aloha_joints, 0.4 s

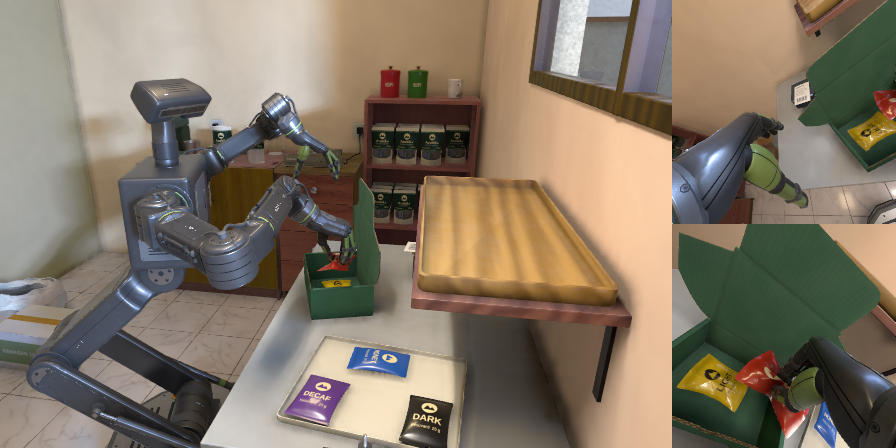R joints 91 59 -80 132 55 -83 74, 456 -190 140, 15 3 -99, 99 -1 15, 8, tips 17 29 124, 18 51 126, 4 53 125, -12 53 121, -28 49 109. L joints 116 31 -76 114 84 -102 81, 415 70 282, 0 0 -100, -100 0 0, 96, tips 15 12 123, 21 -106 124, 4 -106 125, -13 -107 122, -28 -104 102. Torso joints 289. Base. Camera 325 -1320 636, 10 94 -34, 99 -11 0
[2.017, 0.541, -1.319, 1.985, 1.472, -1.775, 1.413, 1.00, 0.015, 0.012, 0.123, 0.021, -0.106, 0.124, 0.004, -0.106, 0.125, -0.013, -0.107, 0.122, -0.028, -0.104, 0.102, 1.595, 1.029, -1.396, 2.298, 0.956, -1.446, 1.291, 0.09, 0.017, 0.029, 0.124, 0.018, 0.051, 0.126, 0.004, 0.053, 0.125, -0.012, 0.053, 0.121, -0.028, 0.049, 0.109, 0.289, 0.000, 0.000, 0.000]

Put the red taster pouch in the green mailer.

[2.018, 0.542, -1.318, 1.987, 1.474, -1.776, 1.414, 1.00, 0.015, 0.012, 0.123, 0.021, -0.106, 0.124, 0.004, -0.106, 0.125, -0.013, -0.107, 0.122, -0.028, -0.104, 0.102, 1.592, 0.919, -1.396, 2.289, 0.925, -1.493, 1.341, 0.00, 0.017, 0.049, 0.118, 0.020, 0.037, 0.120, 0.005, 0.049, 0.123, -0.012, 0.052, 0.121, -0.027, 0.049, 0.109, 0.289, 0.000, 0.000, 0.000]
